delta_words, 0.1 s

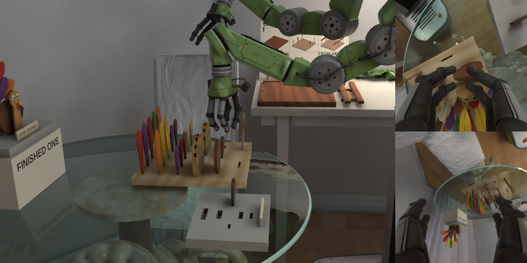R 33 321 1990, -38 83 -41, 73 0 -68, 126, tips 18 -74 147, 18 74 147, -18 74 147, -18 -74 147. L 64 486 1476, 3 100 -2, -60 0 -80, 18, tips 18 17 146, 18 -17 147, -18 -17 146, -18 17 147. Base. Camera 651, -1 32 95, 100 3 0

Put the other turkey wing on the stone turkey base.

R right 0i500500500m500500500r500500500 L left 1 down 4 away 31 cw 18 open 1t500500500i500500500m500500500r500500500 B500500500
